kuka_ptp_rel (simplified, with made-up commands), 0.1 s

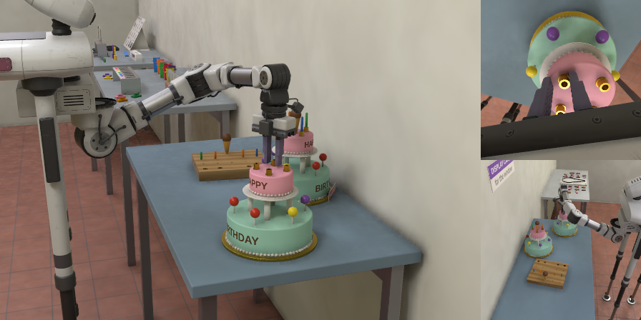R joints -11 113 84 85 67 98 69, 681 -310 217, -1 0 -100, 56 -83 0, 25. Torso joints 552. Base. Camera 148 -1759 709, 28 91 -30, 96 -29 0

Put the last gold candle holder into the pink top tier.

PTP_REL {A1 -0.83, A2 0.63, A3 -0.85, A4 -0.03, A5 -0.61, A6 0.81, A7 0.40}
